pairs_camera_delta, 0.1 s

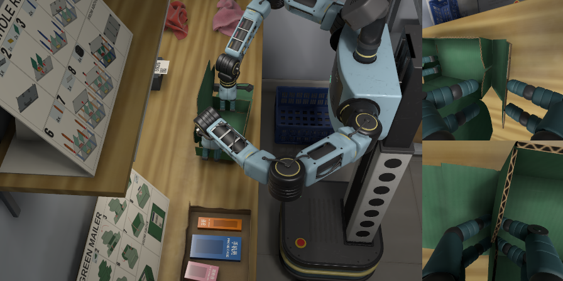R 66 -125 1910, 3 62 78, -9 78 -62, 0, tips 18 -6 129, 19 7 124, -19 7 125, -19 -6 125. L 15 16 1659, 10 32 94, -17 94 -30, 34, tips 19 25 110, 19 -25 110, -19 -25 109, -19 25 109. Base. Camera 2235, -3 -62 -78

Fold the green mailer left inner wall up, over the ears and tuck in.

R: position x=+1 y=+7 z=+9 rotation rx=-0.1 ry=-0.1 rz=+0.1 thumb thumb_x=+0 thumb_y=+16 thumb_z=-7 index index_x=+0 index_y=-18 index_z=-10 middle middle_x=+0 middle_y=-13 middle_z=-7 ring ring_x=+0 ring_y=+12 ring_z=-7 | L: position x=-13 y=+64 z=-18 rotation rx=+10.4 ry=+1.5 rz=-1.6 grip=+1 thumb thumb_x=+0 thumb_y=+1 thumb_z=+0 index index_x=+0 index_y=+0 index_z=+0 middle middle_x=+0 middle_y=+0 middle_z=+0 ring ring_x=+0 ring_y=+0 ring_z=+0 | base forward=+0 left=+0 turn_left=+0.0
